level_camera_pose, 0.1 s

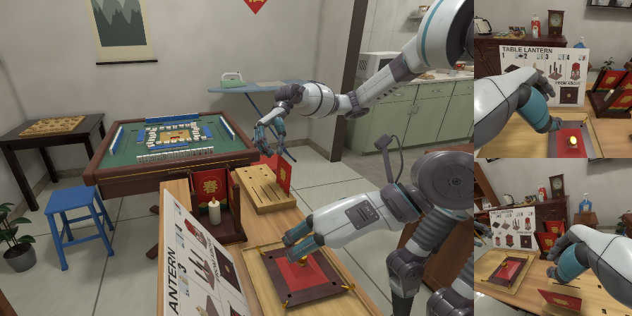R 119 362 792, 15 75 -65, -97 -3 -25, 14, tips 21 41 153, 34 75 154, 9 75 155. L 131 369 382, -27 84 48, 87 0 48, 57, tips 22 -20 153, 30 -97 154, 5 -97 154. Camera 576, -1 44 90, 100 3 0
R530590448515575435403497475014t500500500i500500500m500500500 L533592346473584548587500548057t500500500i500500500m500500500

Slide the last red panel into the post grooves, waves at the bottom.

R537592454518572433404499473014i500499500 L533592345473584548587501549057
